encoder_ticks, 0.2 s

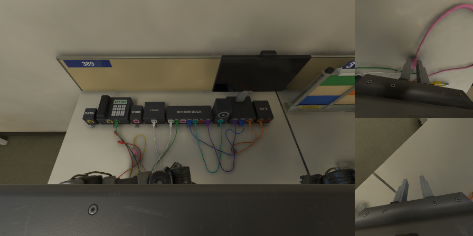R joints -11 79 -45 106 -36 -24 122, 197 -530 75, 0 1 -100, 42 91 1, 30. L joints 15 9 -83 92 1 -101 134, 268 50 23, 22 31 -93, -81 58 0, 15. Torso joints 900. Base. Head 0 60. Camera 117 -1 829, 50 0 -87, 0 -100 0
1919,2947,1530,3254,1640,1779,3438,30,2214,2150,1101,3099,2064,894,3569,15,900,0,0,2048,2048,2730

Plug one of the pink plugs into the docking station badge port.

1919,2947,1530,3253,1639,1780,3438,30,2226,2155,1123,3178,2048,832,3517,0,900,0,0,2048,2048,2729
